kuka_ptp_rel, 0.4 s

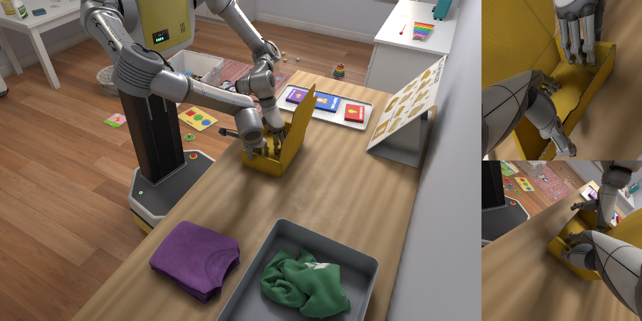R joints 83 39 -104 92 113 -41 -57, 595 -91 815, 7 -19 -98, -33 92 -21, 23, tips 26 85 118, 32 122 128, 6 125 138, -21 129 127. L joints 30 30 -55 112 21 -87 56, 537 85 788, -21 4 -98, -96 19 21, 104, tips 8 19 128, 25 -115 133, 6 -116 131, -12 -113 131. Torso joints 749. Base. Camera 1130 -756 1633, -48 55 -68, 75 66 0

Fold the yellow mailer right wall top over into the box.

R: PTP_REL {A1 -0.02, A2 0.01, A3 0.07, A4 -0.06, A5 0.05, A6 -0.07, A7 -0.08}
R: GRIP(5.4)
R: SET_index({index_x -2.2, index_y -12.1, index_z 1.9})
R: SET_middle({middle_x -0.1, middle_y -13.4, middle_z 1.8})
R: SET_ring({ring_x 3.4, ring_y -24.9, ring_z 7.3})
